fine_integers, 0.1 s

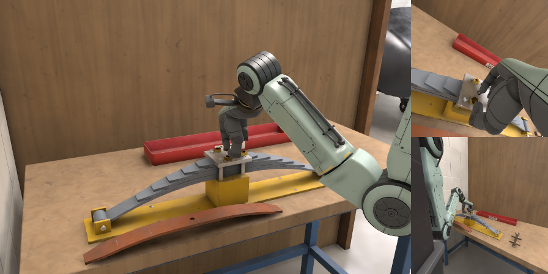R 517 -77 152, 2 -2 -100, 71 -70 3, 12, tips 22 34 129, 23 78 130, 8 52 89, -13 48 80. Base. Camera 85 653 516, 53 -77 -35, -82 -57 0
51651,-7742,15163,28782,11998,216,1154,2243,3445,12883,2328,7811,13046,791,5208,8903,-1324,4841,7953,0,0,0

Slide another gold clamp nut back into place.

51701,-7587,14080,29038,11541,187,1158,2245,3371,12870,2328,7786,13045,767,5230,8911,-1320,4872,7978,10,1,1
